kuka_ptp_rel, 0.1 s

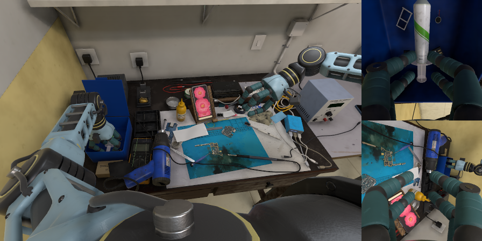R joints 63 40 -82 79 124 -60 -80, 484 -51 225, -16 76 -63, -8 62 78, 22, tips 18 -19 131, 19 19 131, -19 19 131, -19 -19 131. L joints 36 42 -40 51 -124 75 -98, 491 444 53, -4 0 -100, -9 -100 0, 12, tips 18 14 131, 19 -14 130, -19 -19 131, -19 23 129. Torso joints 816. Camera 106 239 653, 62 -11 -77, -14 -99 3

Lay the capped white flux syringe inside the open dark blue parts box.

R: GRIP(22.2)
L: PTP_REL {A1 -0.04, A2 -0.37, A3 -0.14, A4 -0.85, A5 0.01, A6 -0.63, A7 -0.36}
L: GRIP(0.0)
